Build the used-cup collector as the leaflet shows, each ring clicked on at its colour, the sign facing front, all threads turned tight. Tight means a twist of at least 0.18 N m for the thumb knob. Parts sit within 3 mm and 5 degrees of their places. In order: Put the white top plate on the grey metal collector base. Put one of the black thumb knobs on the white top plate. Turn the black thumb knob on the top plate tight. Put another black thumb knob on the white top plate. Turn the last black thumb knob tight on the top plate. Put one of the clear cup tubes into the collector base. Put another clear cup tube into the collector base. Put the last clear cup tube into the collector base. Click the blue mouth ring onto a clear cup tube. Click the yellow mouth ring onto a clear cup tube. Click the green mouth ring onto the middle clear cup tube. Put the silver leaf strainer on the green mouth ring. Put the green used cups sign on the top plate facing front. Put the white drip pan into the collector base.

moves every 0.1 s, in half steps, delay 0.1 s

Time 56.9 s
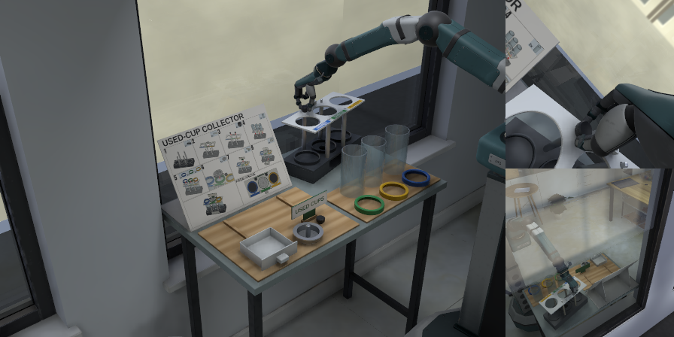C530 R537715725500600500426500567011t515528625i517563625m507545570e621627654

Rt500496499i499505499
Rt499496500
Rt494498500i505502500
Rt489502500i511498500
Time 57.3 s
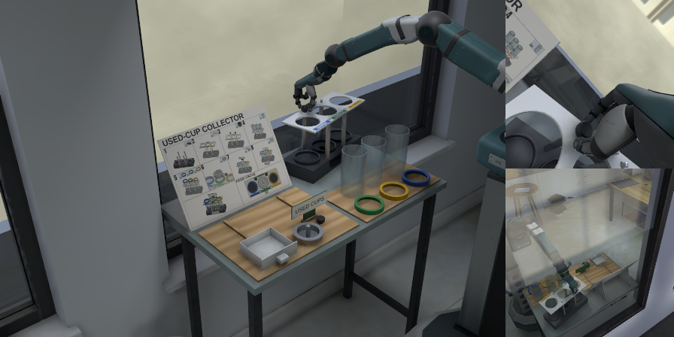C530 R537715725500600500426500567017t513524624i517568625m507545570e621627654

Rt486506500i514494501
Rt489508500i510492500
Rt498510500i503491499
Rt507513499i495487497
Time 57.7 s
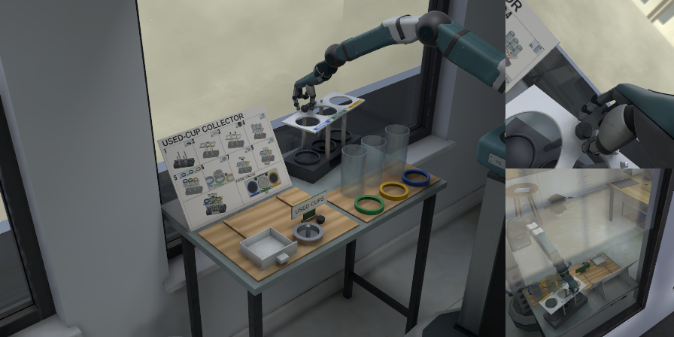C530 R537715725500600500426500567006t499532624i531560625m507545570e621627654

Rt512515498i492484495
Rt514510499i493487496
Ri493488495
Rt514510498
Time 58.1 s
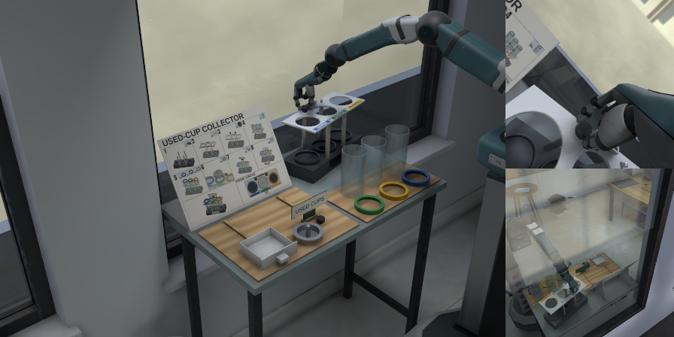C530 R537715725500600500426500567004t503533625i528558626m507545570e621626654

Rt514512497i493487494
Rt513513496i493487494
Rt513514495
Rt512516494i494485493
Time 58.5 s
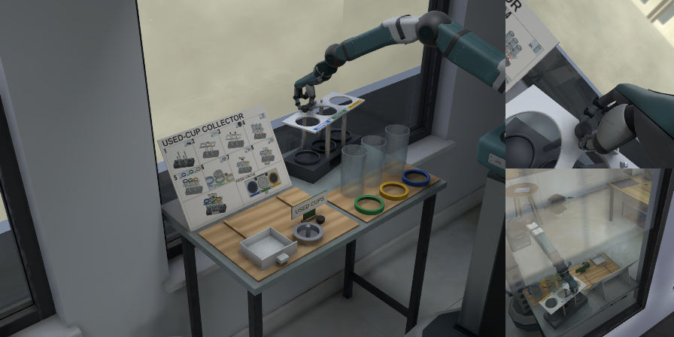C530 R537715725500600500426500567009t508529625i523561626m507545570e621627654

Rt511517494i496484494
Ri498484494
Rt501500500i498501500
Rt500497500i500504500
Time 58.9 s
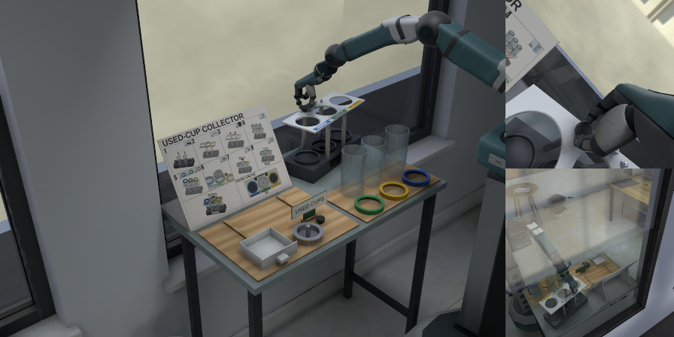C530 R537715725500600500426500567012t516527625i515564625m507545570e621627654

Rt499496500i500504500
Rt496497499i503503499
Rt491500499i509500499
Rt486505500i513496500
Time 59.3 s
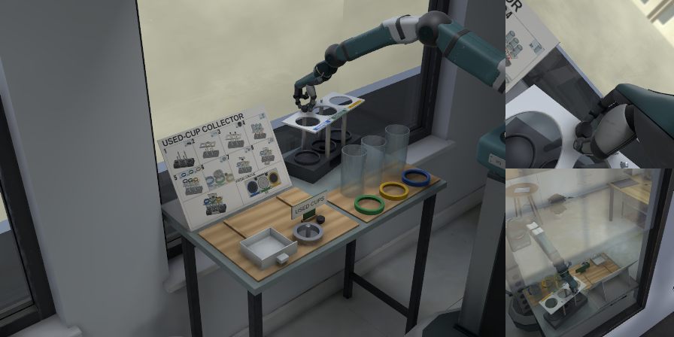C530 R537715725500600500426500567017t513524624i517567625m507545570e621627654

Rt487507500i513493500
Rt493509500i506492500
Rt503512499i498489498
Rt511515498i492485496
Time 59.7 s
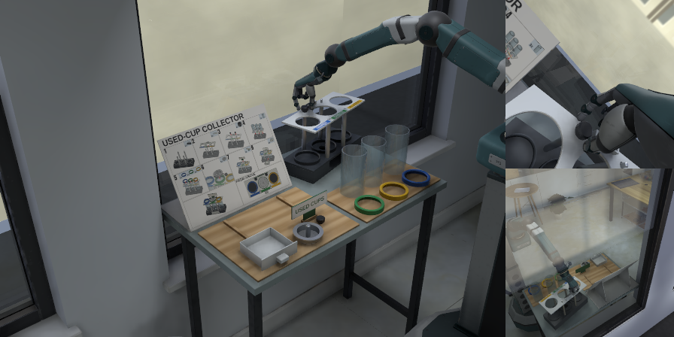C530 R537715725500600500426500567006t499532624i531560625m507545570e621627654

Rt513515498i492484495
Rt514509499i493488496
Rt514509498i494488495
Rt514511497i493488494
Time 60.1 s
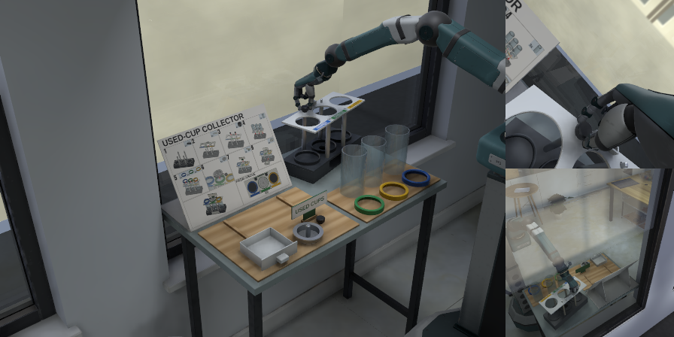C530 R537715725500600500426500567004t503533625i527559626m507545570e621626654

Rt514513496
Ri494486494
Rt513515495i495485494
hold
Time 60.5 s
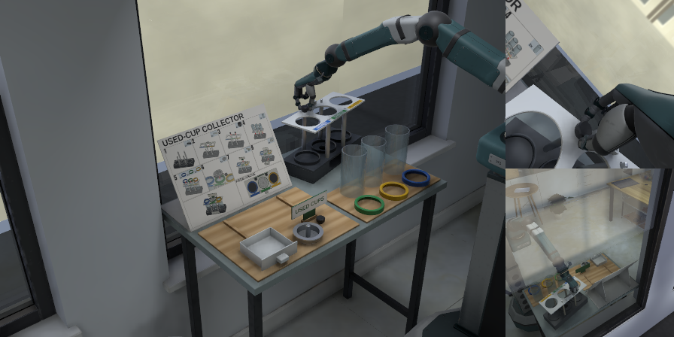C530 R537715725500600500426500567010t510529625i521562626m507545570e621627654

Rt510518494i497484494
hold
Rt501498499i498502499
Rt499495500i500505500
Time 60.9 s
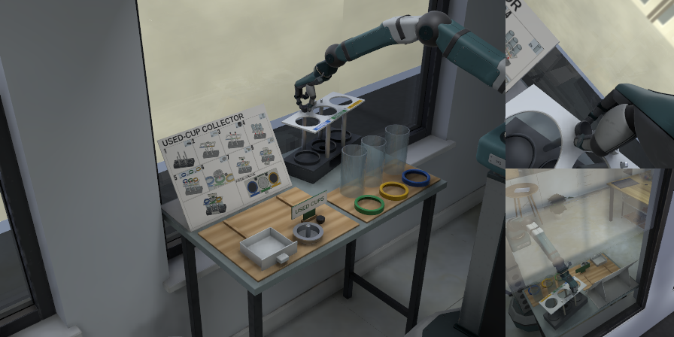C530 R537715725500600500426500567012t515527624i515564625m507545570e621627654

Rt498496500i502504500
Rt493499500i507501500
Rt488503500i512497500
Rt485507500i513494500
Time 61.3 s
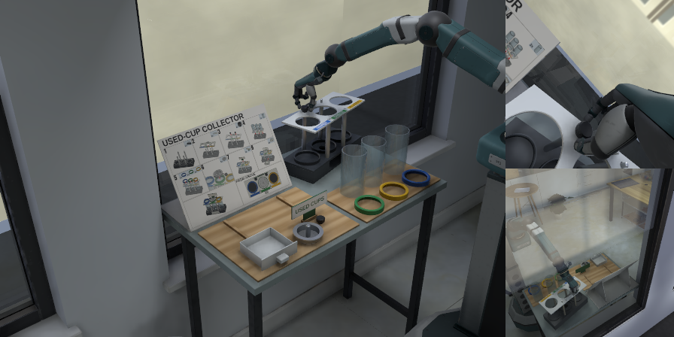C530 R537715725500600500426500567016t508525624i522566625m507545570e621627654

Rt490508500i509493500
Rt499510499i501491498
Rt509514498i494486496
Rt513515498i492484495
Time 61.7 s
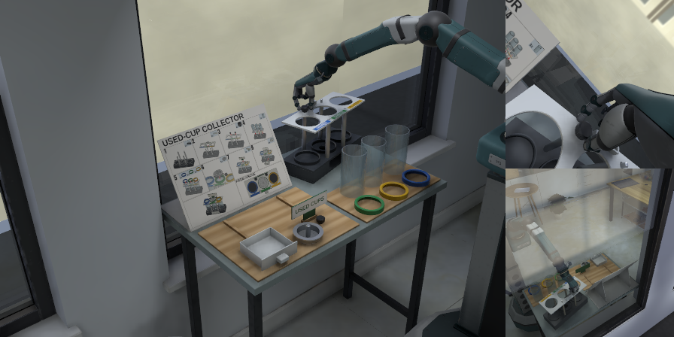C530 R537715725500600500426500567003t500534624i530558624m507545570e621627654

Rt514509499i493488496
Rt514509499
Rt514510498i493488495
Rt513512496i493487494
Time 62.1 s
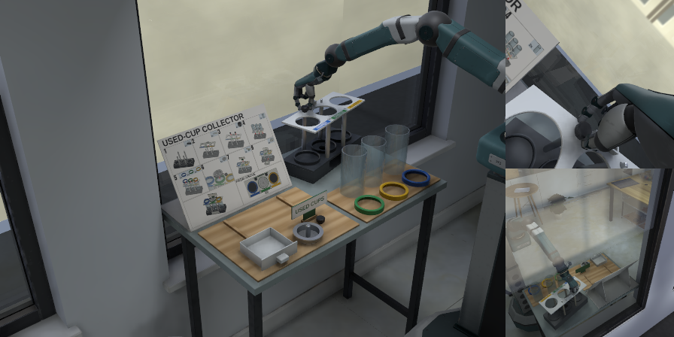C530 R537715725500600500426500567005t504532625i527559625m507545570e621626654

R502502500t513513496
Rt513515495i494486494
Rt512516495i495485494
Rt511517494
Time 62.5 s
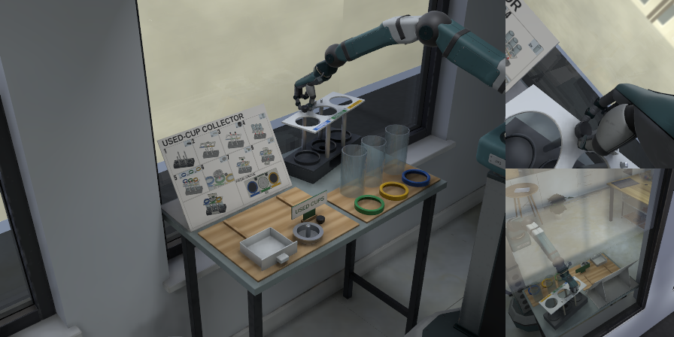C530 R537715725500600500426500567010t511528625i519563626m507545570e621627654

Ri499484494
Rt501499499i498501499
Rt500496500i499504500
Rt499496500i500504500
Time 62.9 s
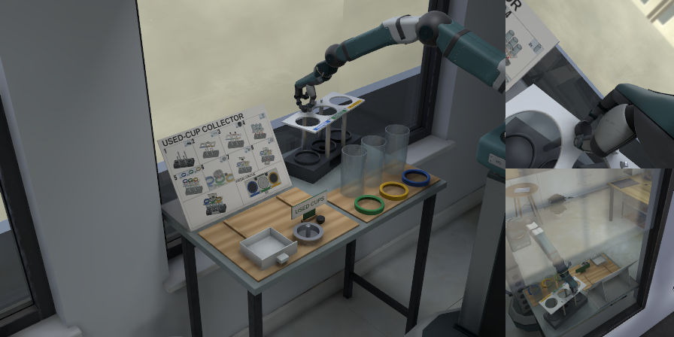C530 R537715725500600500426500567014t515526624i515565625m507545570e621627654

Rt495498500i504502500
Rt490501500i510499500
Rt486505500i514495500
Rt488507500i512493500
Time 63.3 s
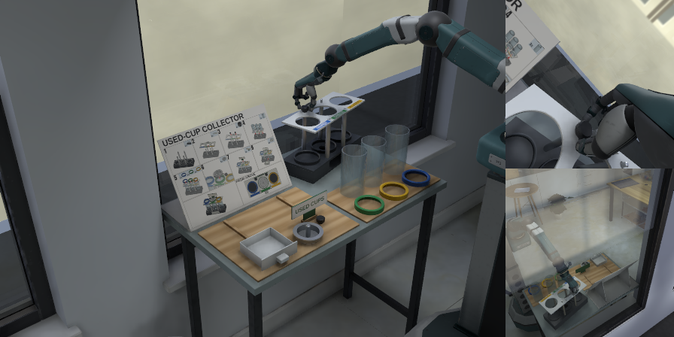C530 R537715725500600500426500567016t507525624i523566625m507545570e621627654

Rt495509500i504491499
Rt505513499i496488497
Rt512516498i492485495
Rt514510499
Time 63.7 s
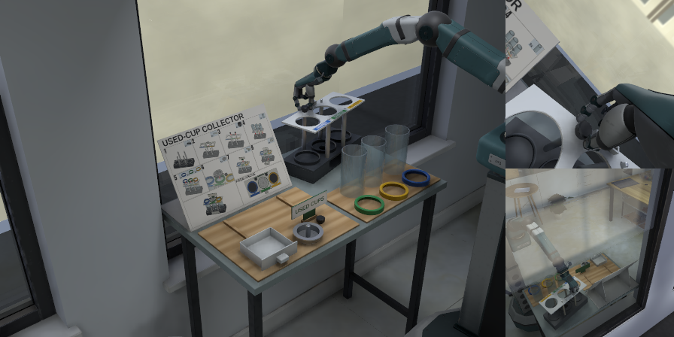C530 R537715725500600500426500567001t501535624i529558625m507545570e621627654

Rt514509499i493488496
Rt514509498i493488495
Rt513511497i492487494
Rt513512496
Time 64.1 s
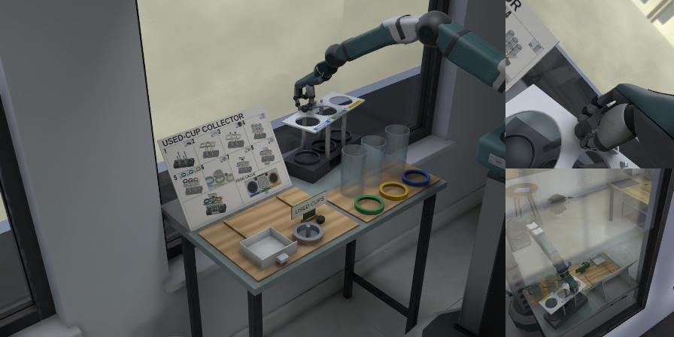C530 R537715725500600500426500567006t505532625i527560626m507545570e621627654

Rt513514495i494486494
Ri495485494
Rt511517494
Ri497484494
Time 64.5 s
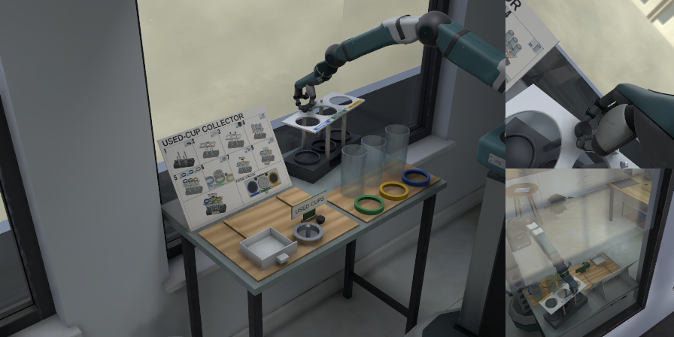C530 R537715725500600500426500567011t512528625i519563626m507545570e621627654

Rt502500499i496500499
Rt501497499i498503499
Rt500496500i500504500
Rt498497500i503503500
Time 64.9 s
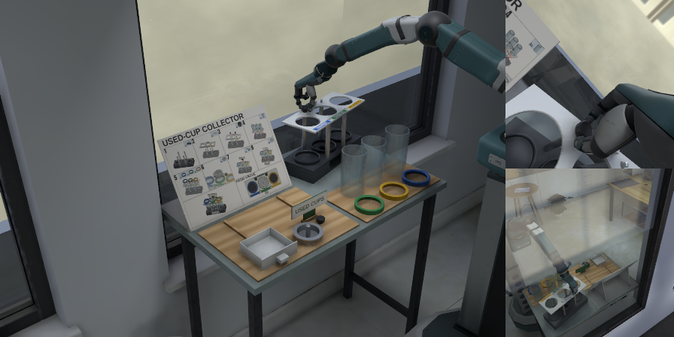C530 R537715725500600500426500567015t515525624i515566625m507545570e621627654

Rt492499500i508500500
R500500500t486504500i512496500
Rt486507500i513493500
Rt492509500i507492500
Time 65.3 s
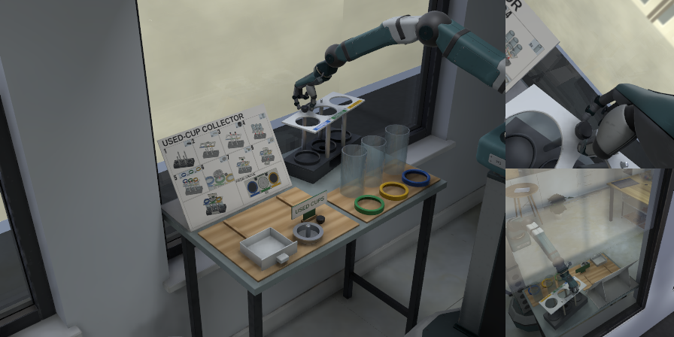C530 R537715725500600500426500567012t501527624i528564625m507545570e621627654

Rt502511499i499490498
Rt510515499i493486496
Rt513515497i492484494
Rt514509499i493488496
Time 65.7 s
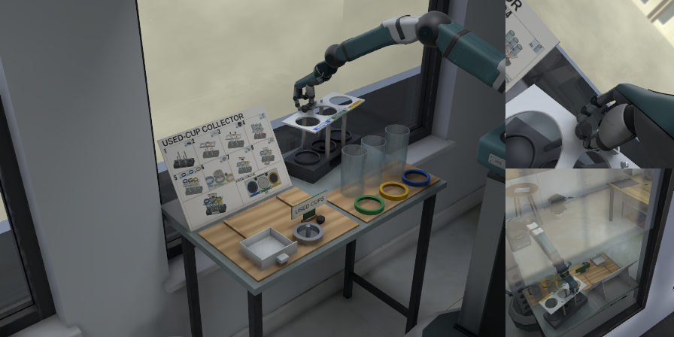C530 R537715725500600500426500567002t501535624i529558625m507545570e621627654

Ri493488495
Rt514510498
Rt513512497i493487494
Rt513513495
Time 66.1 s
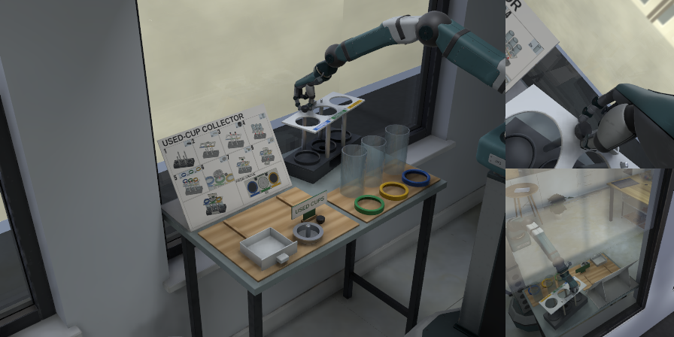C530 R537715725500600500426500567006t505531625i526560626m507545570e621627654

Rt513515495i494486494
Rt512516494i496484493
Ri496484493
Ri498483494
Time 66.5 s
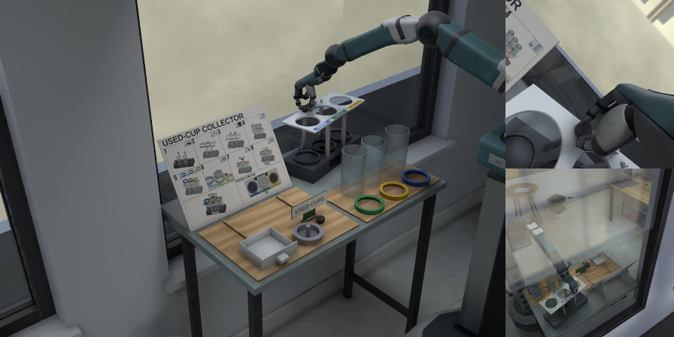C530 R537715725500600500426500567011t513528625i518563625m507545570e621627654

Rt501498500i498501500
Rt499496500i500504500
Rt498496500i501504500
Rt494498500i506502500
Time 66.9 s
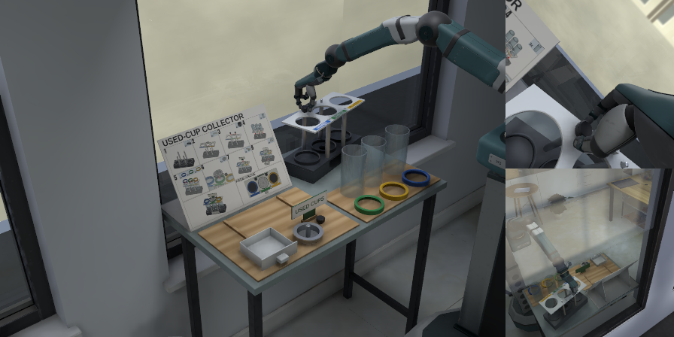C530 R537715725500600500426500567016t515525624i515567625m507545570e621627654

Rt488502500i511498500
Rt486506500i514494500
Rt489508499i510492499
Rt498510499i503491499
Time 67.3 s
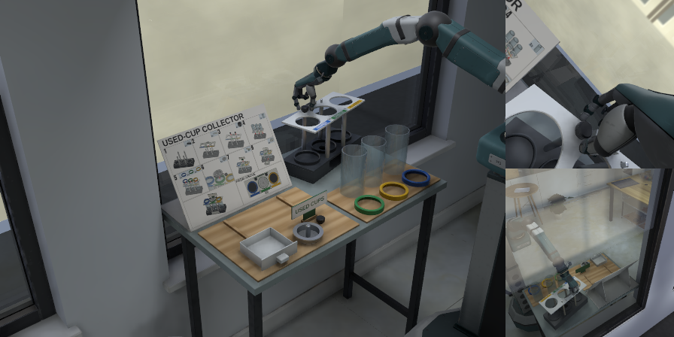C530 R537715725500600500426500567012t502527625i529563625m507545570e621627654

Rt507513499i495488497
Rt512515498i492485495
Rt514510499i493488495
hold
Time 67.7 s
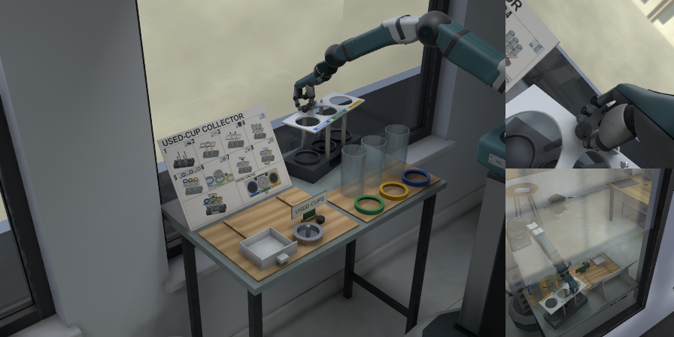C530 R537715725500600500426500567002t502534624i529558625m507545570e621627654

Rt514510498i493488495
Rt513511497i492487495
Rt513512496i492487494
Rt513514495
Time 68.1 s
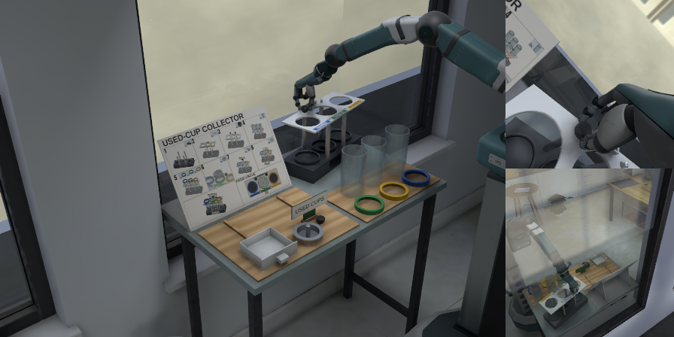C530 R537715725500600500426500567008t507530625i523561626m507545570e621627654

Ri496485494
Rt510517494i497484494
Rt509518494
Rt502500499i497501499
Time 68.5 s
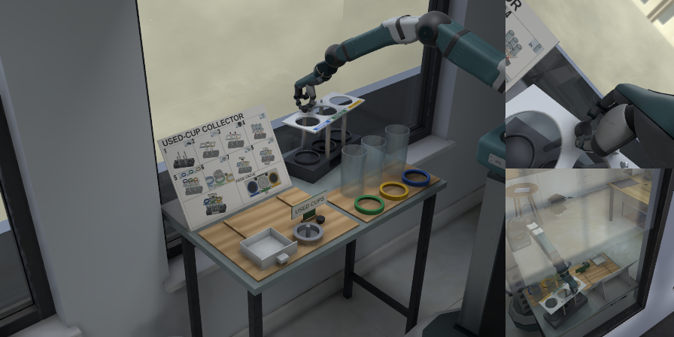C530 R537715725500600500426500567011t514528624i516563625m507545570e621627654

Rt501497500i499504500
Rt500496500i500504500
Rt496497500i503502500
Rt491500500i509500500
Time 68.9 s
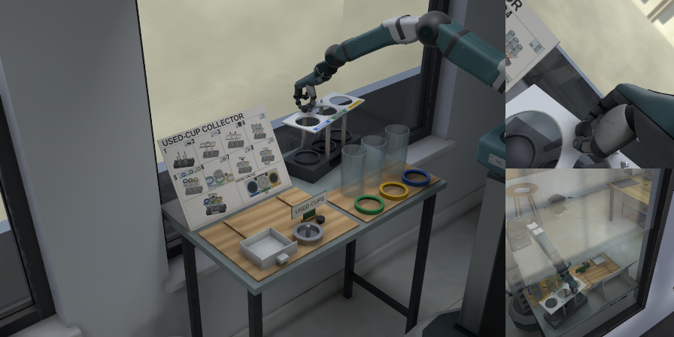C530 R537715725500600500426500567017t514524624i516567625m507545570e621627654

Rt486504500i513496500
Rt486507500i512493500
Rt493509499i506492499
Rt504512499i498489498
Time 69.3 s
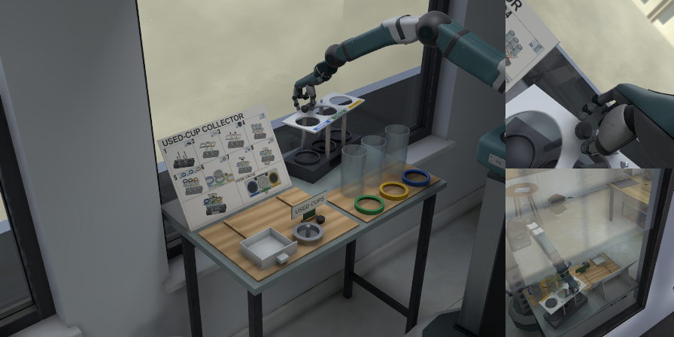C530 R537715725500600500426500567008t499530624i531561625m507545570e621627654

Rt511515498i492485495
Rt512515498i491484495
Rt514509499i493488496
Ri494488495
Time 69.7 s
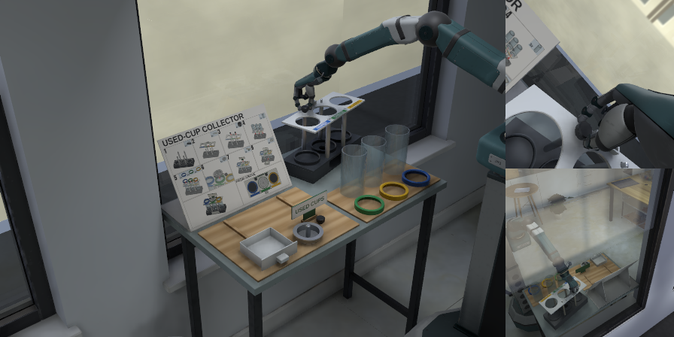C530 R537715725500600500426500567003t502534624i527559626m507545570e621627654

Rt515510497
Ri494486494
Rt513514495
Rt512515495i494485493
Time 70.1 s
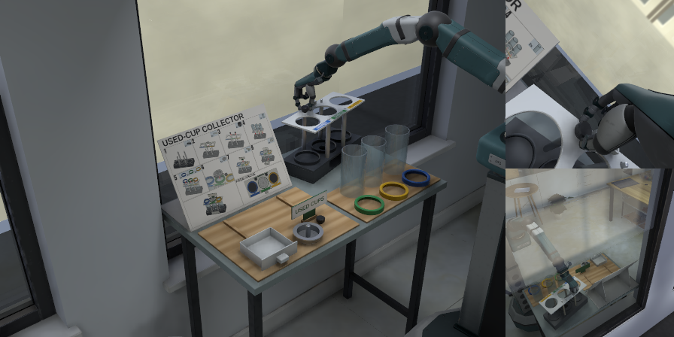C530 R537715725500600500426500567008t507530625i524561626m507545570e621627654

Rt512516494
Ri497484494
hold
Rt501498500i499502500
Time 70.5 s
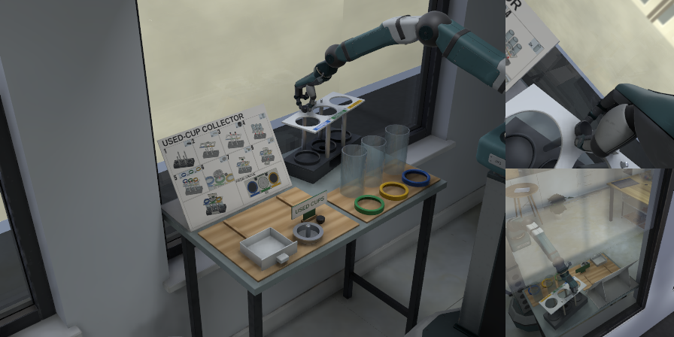C530 R537716725500600500426500567011t516528624i515563625m507545570e621627654

Rt499495500i500505500
Rt497496500i502504500
Rt493498500i507501500
R500500500t487503500i512497500
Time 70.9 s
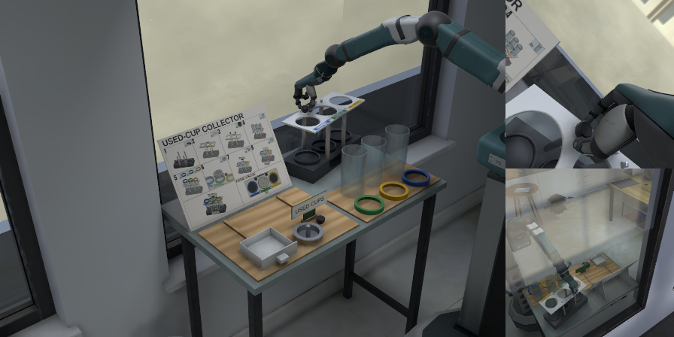C530 R537715725500600500426500567017t513524624i518567625m507545570e621627654

Rt485507500i513493500
Rt490508500i509492500
Rt500510499i501490498
Rt509514499i494487496
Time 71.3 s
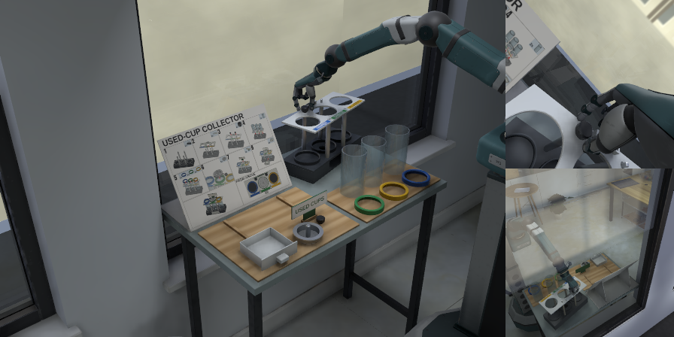C530 R537715725500600500426500567007t499530624i531560625m507545570e621627654

Rt512516497i491485494
Rt514510499i493488496
hold
Rt514510498i494488495
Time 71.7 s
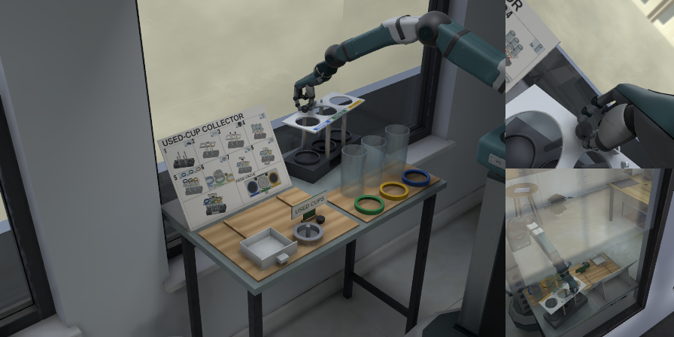C530 R537715725500600500426500567004t503533625i528559625m507545570e621627654

Rt513512497i493487494
Rt513513496i493487494
Rt513514495i494486494
Rt512516494i494485493
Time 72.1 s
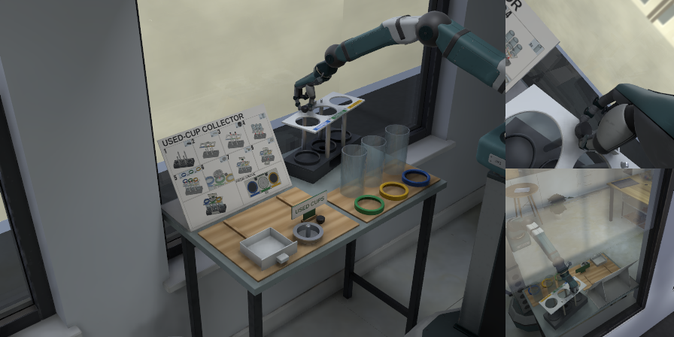C530 R537715725500600500426500567009t508530625i523561626m507545570e621627654

Rt511517494i496484494
hold
Rt501499500i499501500
Rt499496500i499504500
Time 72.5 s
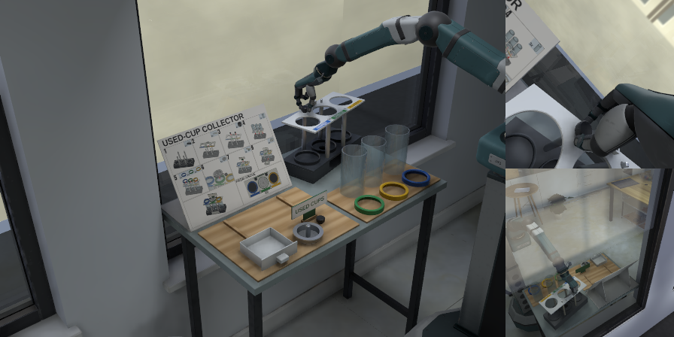C530 R537716725500600500426500567011t516528625i516563625m507545570e621627654

Rt499496499i500504499
Rt495498499i504502499
Rt490501500i510499500
Rt486505500i514495500
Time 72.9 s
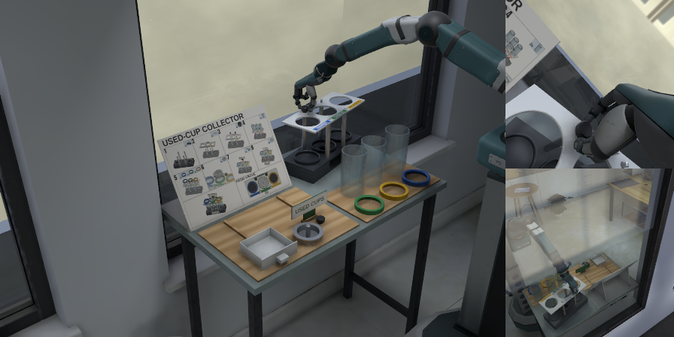C530 R537715725500600500426500567017t512524624i518567625m507545570e621627654

Rt487507500i512493500
Rt495509500i504492500
Rt505513499i496488497
Rt512516498i491484495
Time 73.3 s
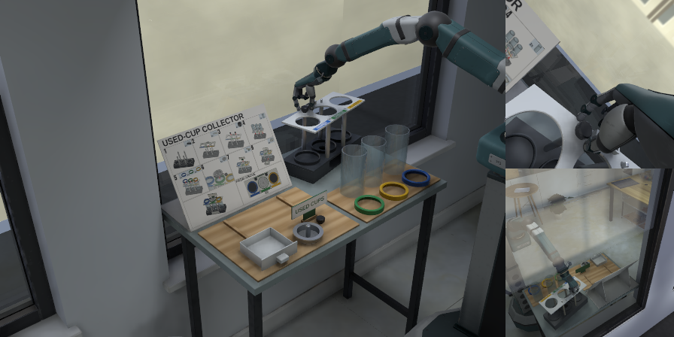C530 R537715725500600500426500567003t500534624i530558625m507545570e621627654

Rt515510499i493487496
hold
Rt514510498i494488495
Rt513511497i493487494
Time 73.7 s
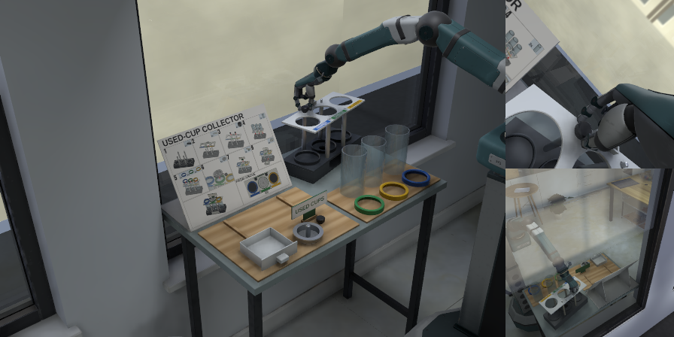C530 R537715725500600500426500567004t504533625i528559626m507545570e621627654

Rt513512496i492487493
Rt513514495
Rt512515495i494485494
Rt511517494i496485494
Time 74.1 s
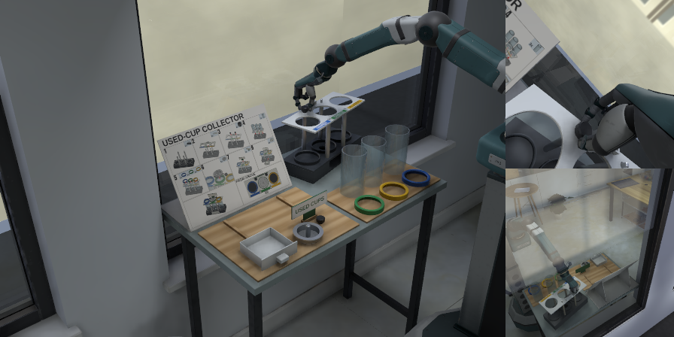C530 R537716725500600500426500567010t510529625i520562625m507545570e621627654

hold
Rt503500500i498500500
Rt501497500i499503500
Rt500495500i499504500
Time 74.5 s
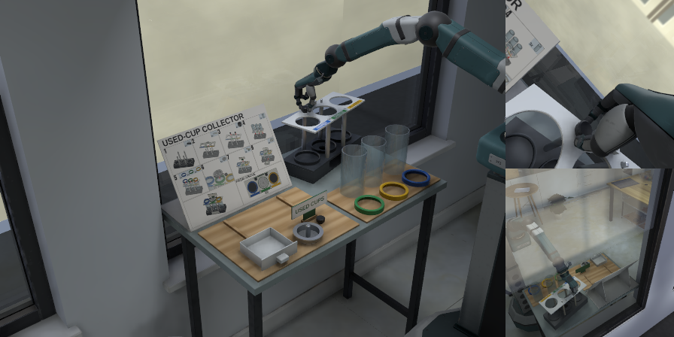C530 R537716725500600500426500567013t515527625i516564625m507545570e621627654

Rt498497499i502503499
Rt492500500i508500500
Rt487504500i513496500
Rt486507500i513493500
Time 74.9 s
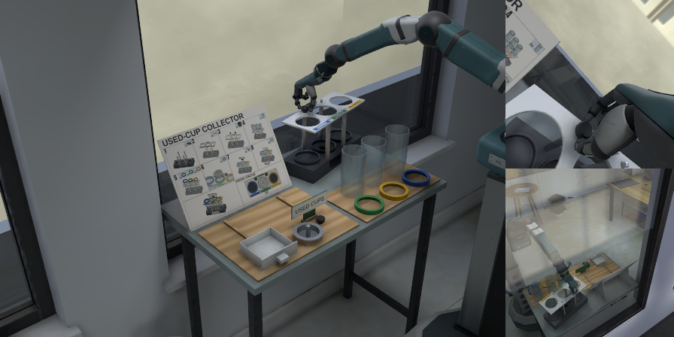C530 R537715725500600500426500567017t510524624i521567625m507545570e621627654

Rt492508499i508492499
Rt501511499i499490498
Rt510515498i493486496
Rt512515498i491485495
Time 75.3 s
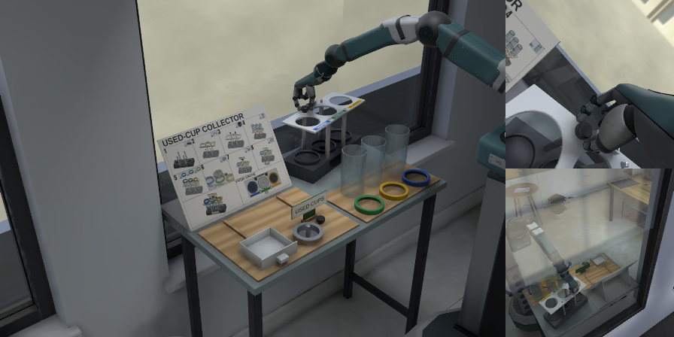C530 R537715725500600500426500567002t501534624i529558624m507545570e621627654

Rt514510499i493488496
hold
Rt514511498i494488495
Rt513512496i493487494
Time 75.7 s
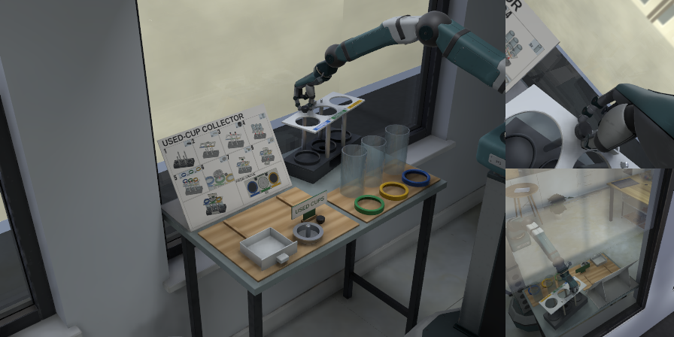C530 R537715725500600500426500567005t504532625i527559626m507545570e621627654

Rt513514495
Rt512515495i495485494
Rt511517495i496485494
Rt510517494i497484494
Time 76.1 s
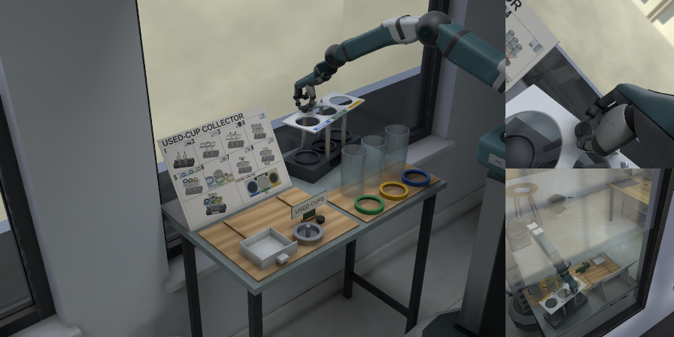C530 R537715725500600500426500567010t511528625i520562626m507545570e621627654

hold
Rt501498499i498501499
Rt499496500i499505500
Rt498496500i501504500
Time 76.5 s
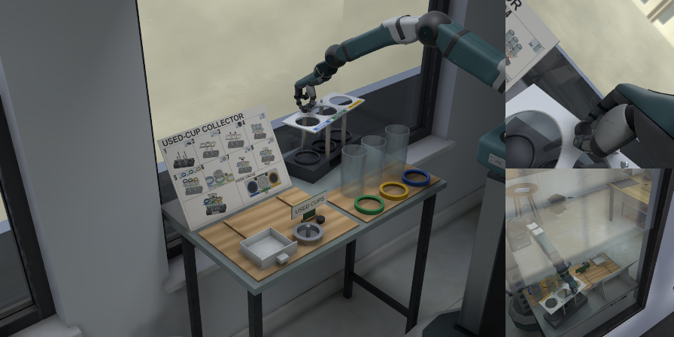C530 R537716725500600500426500567014t515526624i515565625m507545570e621627654

Rt494498500i506502500
Rt488502500i511498500
Rt485506500i513494500
Rt489508500i510492500
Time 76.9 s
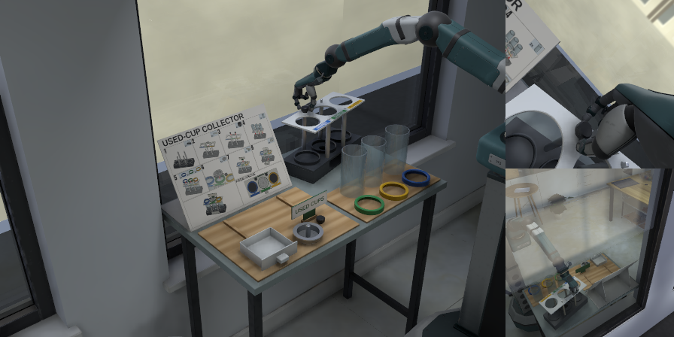C530 R537715725500600500426500567016t506525624i524566625m507545570e621627654

Rt498510500i503491499
Rt507513499i495487497
Rt513515498i492485495
Rt514510499i493488496
